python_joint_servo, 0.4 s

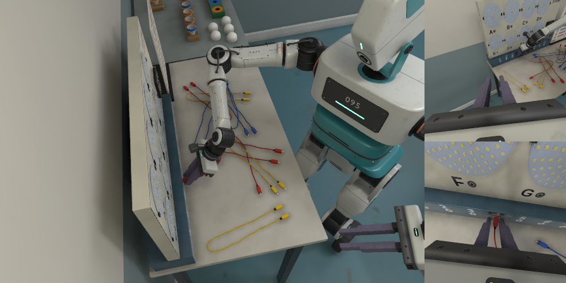R joints 87 47 -104 101 -132 74 94, 586 -307 56, 50 -29 -82, -50 -87 0, 24. L joints 141 90 -127 125 -64 44 -21, 464 227 307, 56 -66 -50, -76 -64 0, 24. Torso joints 343. Base. Camera 829 247 1087, -33 -49 -81, -76 65 -8
right.servo_j([1.513, 0.826, -1.810, 1.761, -2.302, 1.298, 1.649])
right.gripper.move(0.024)
left.servo_j([2.461, 1.571, -2.208, 2.173, -1.111, 0.773, -0.360])
left.gripper.move(0.024)
torso.move(0.343)
base.move(0.000, 0.000, 0.000)

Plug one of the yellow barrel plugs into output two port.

right.servo_j([1.589, 0.921, -1.840, 1.967, -2.294, 1.291, 1.588])
left.servo_j([2.463, 1.570, -2.207, 2.173, -1.111, 0.775, -0.357])
torso.move(0.342)
